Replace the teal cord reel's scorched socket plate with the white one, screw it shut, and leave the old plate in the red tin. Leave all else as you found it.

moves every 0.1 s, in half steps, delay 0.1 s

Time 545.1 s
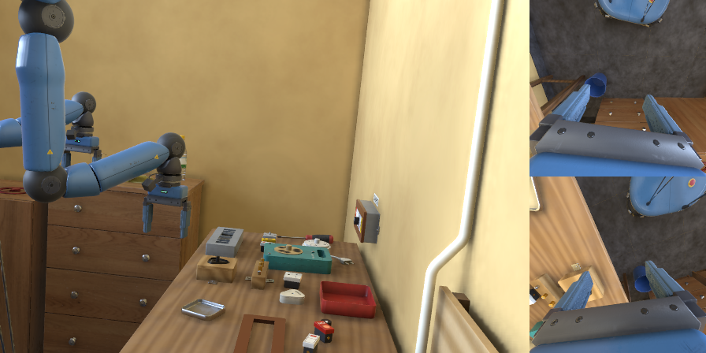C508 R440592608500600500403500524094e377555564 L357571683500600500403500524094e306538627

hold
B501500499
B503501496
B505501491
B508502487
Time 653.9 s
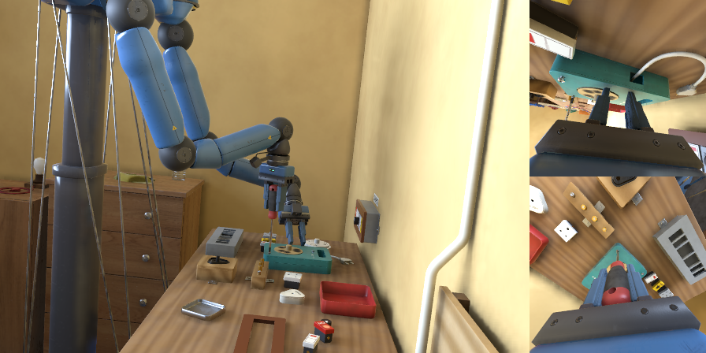C508 R512576649501600501426500568033e444536609 L534608676513570430598499518030e452539704

R500500500500596500500
R500504500500560500500
R500506500500514500500
R500506500500458500500
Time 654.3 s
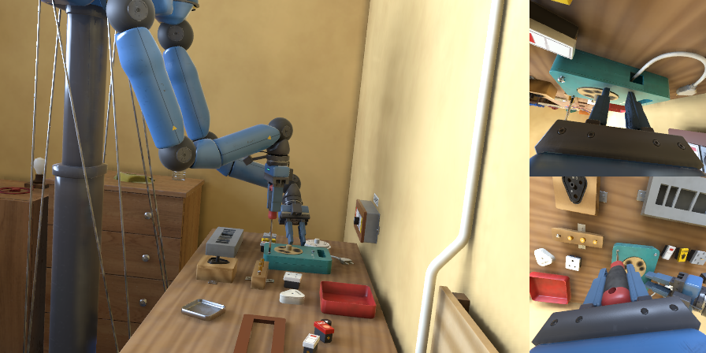C508 R512577649501600500473500596033e444536609 L534608676513570430598499518030e452539704

R500504500500416500500
R500502500500398500500
R500502500500396500500
R500502500500394500500
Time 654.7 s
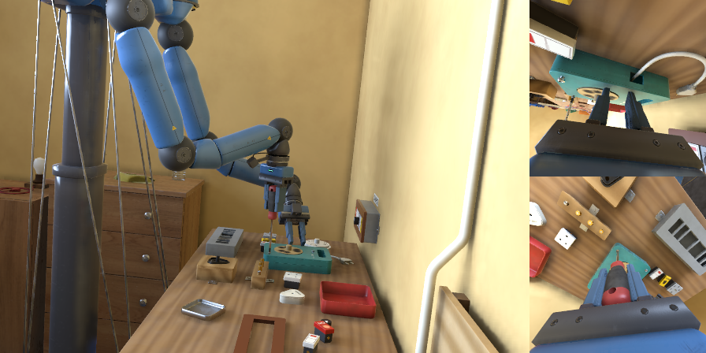C508 R512577649501600501423500563033e444536609 L534608676513570430598499518030e452538704

R500504500500394500500
R500504500500394500500
R502504499500396500500
R502504499500396500500
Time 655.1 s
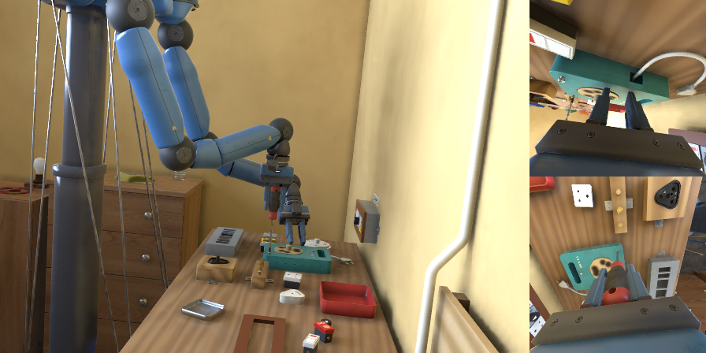C508 R511577649500600501401500489033e444536609 L534608676513570430598499518030e452539704

R500504500500402500500
R500504500500438500500
R500504500500478500500
hold
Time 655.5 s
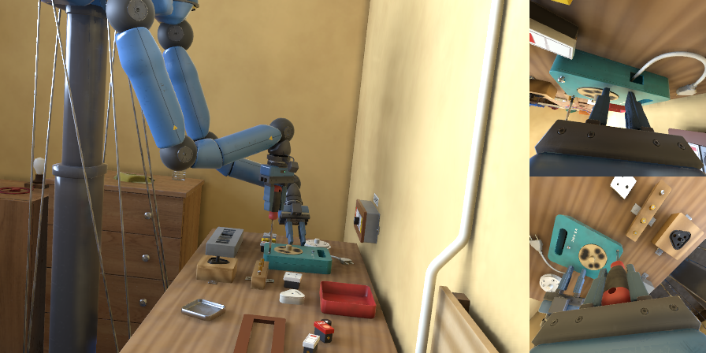C508 R511577649499600501422500437033e445536609 L534608676513570430598499518030e452539704

hold
R501492497
R501480497 L500500500
R500468500 L499482503501500502500
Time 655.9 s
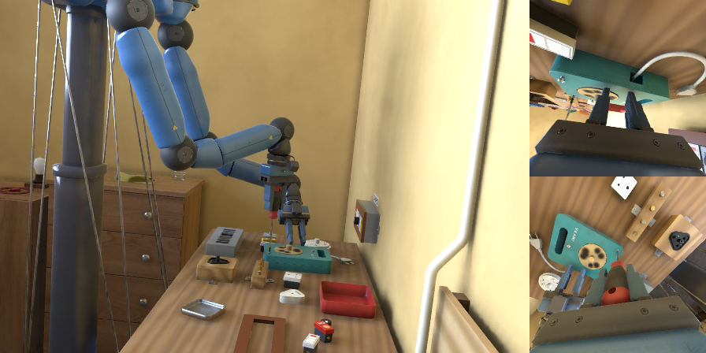C508 R511576649499600501422500437033e445536609 L534608676513570430598499518030e452539704

R500464496499502498500 L497460508504500503500
R502476478498506496500 L489450535509496504500
R504490455497510495500 L479452565515494508500
R505494427495516491500 L474470585518494509500
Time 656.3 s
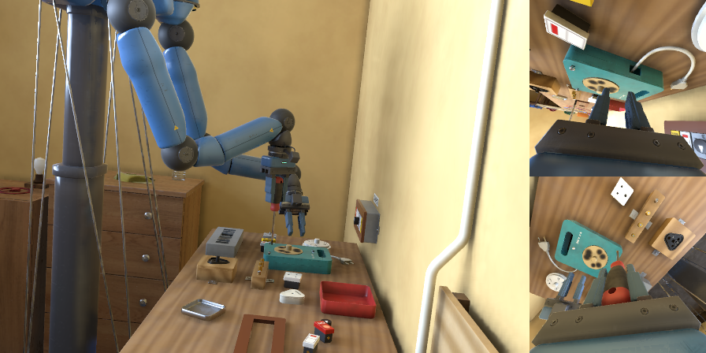C508 R512570646501600500420501439033e445536609 L532600682512574434598501520030e449540703

R509490405495522487500 L473490595521494510500
R510484393494524485500 L472500602523492510500
R509480392494526485500 L473500604523492510500
R509486392495530482500 L471500605526492511500
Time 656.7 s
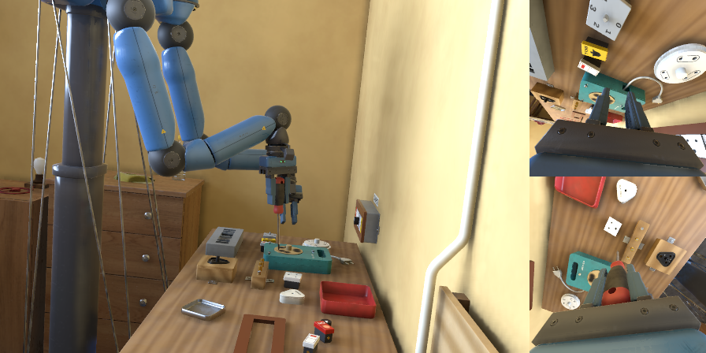C508 R514568628510599497413507451033e439539601 L527597701511584446597504525030e446540706

R507494393496530479500 L470500603526490511500
R507498391495532478500 L471500605528490510500
R508500390497532477500 L471500605528490510500
R508502390499532476500 L471498605527490509500
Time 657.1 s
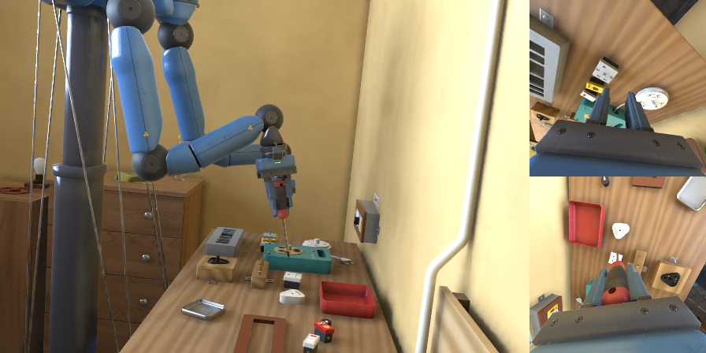C508 R515566603523597490406519472033e431542594 L521597724507593464594506533030e445540709

R509502392499532476500 L471498605527490509500
R509504392501530477500 L471498605526490507500
R511504391503528476500 L471498605523490506500
R512504392501528477500 L473498604523490506500
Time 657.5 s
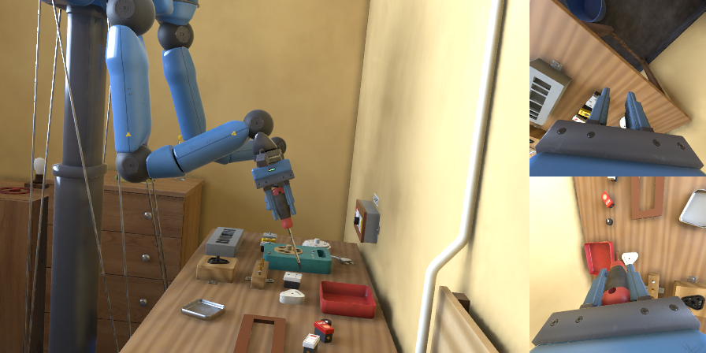C508 R517567576538591483408538498033e422543590 L514597750503599485590503543030e445540713

R512502392502526478500 L474496601521492505500
R514504392503522480500 L477498582515494503500
R516502395503520480500 L483498558511496503500
R514502414503514485500 L493498531
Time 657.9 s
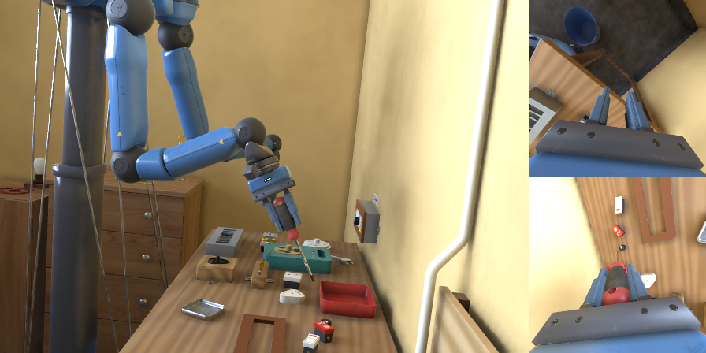C508 R520568552548585478416552515033e419543589 L508596769501600498588500548030e447538718

R512502435502508490500
R508500467500506496500 L500500500
R502498490
hold
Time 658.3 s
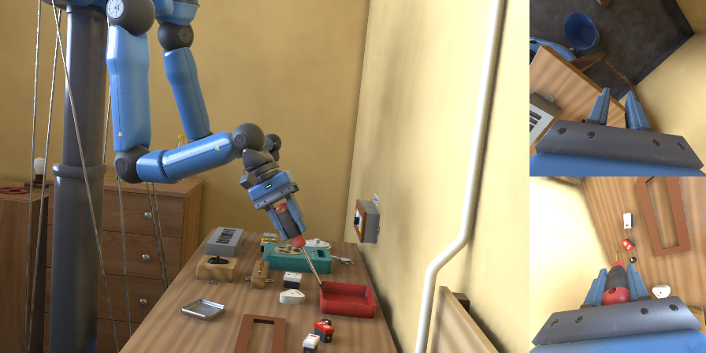C508 R522568540552582476420557521033e422543587 L508596772500600500587500548030e447538719

R499498503
hold
hold
B500498497
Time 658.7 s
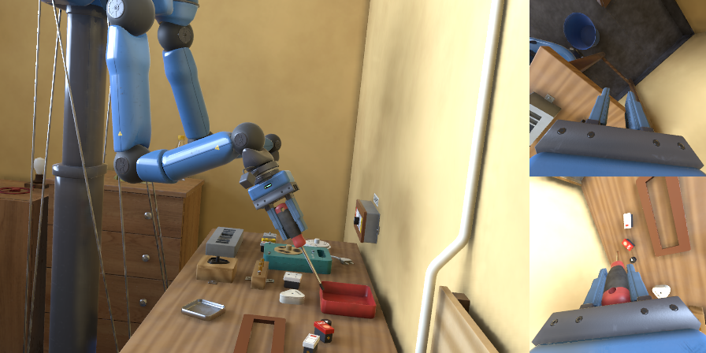C508 R521568541552582475420557521033e422543587 L508596772500600500588500548030e447538719

B501494486
B503487472
B504480458
B505474447
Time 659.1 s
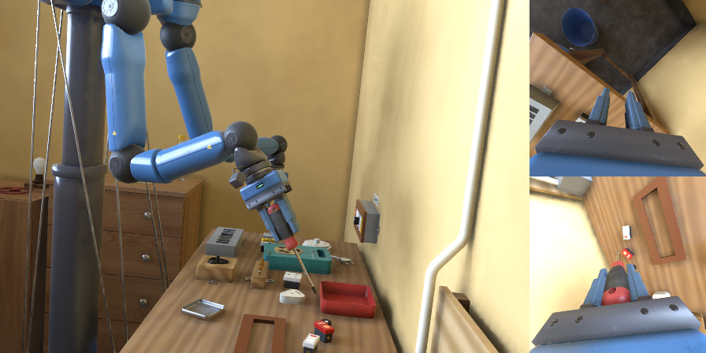C508 R515567531550582472422557525033e419543583 L515597762500600499590500543030e451538714

B505469438
L499496494502500499500 B505467432
B505466429
B505466430
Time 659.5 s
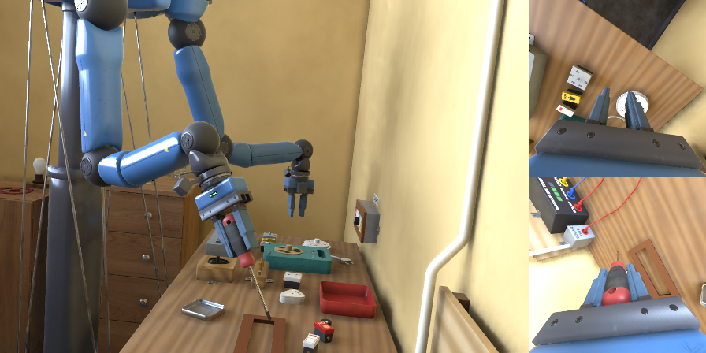C508 R491568494544582463428557541033e408543567 L537596721500600500597500524030e463538690

B505468434
B505472440
L499500503 B504477449
B503482462
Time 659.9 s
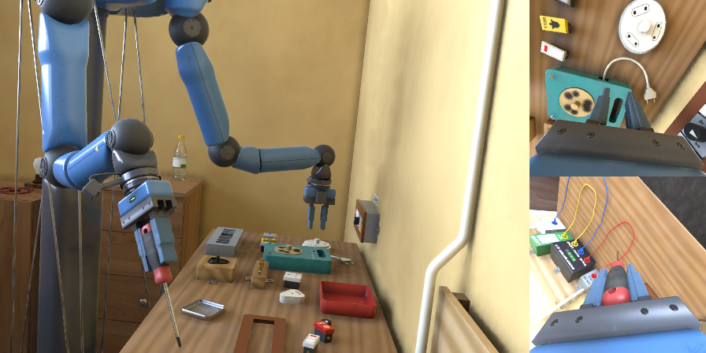C508 R459568465536582455438557554033e392543553 L549596679500600500600500505030e471538661

B502489475
B501496489
hold
hold
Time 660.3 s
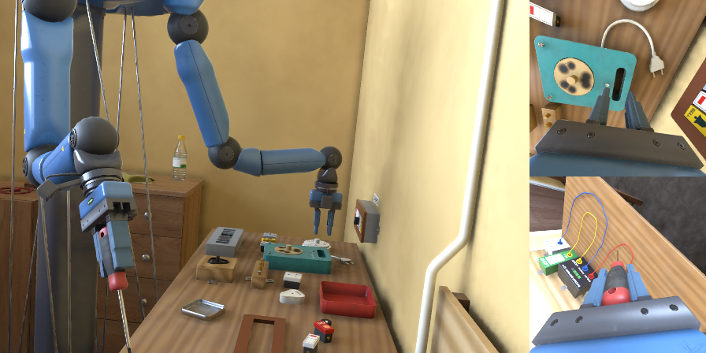C508 R448568457533582453442557558033e385543548 L551595664500600500600500498030e473538650

hold
hold
hold
hold
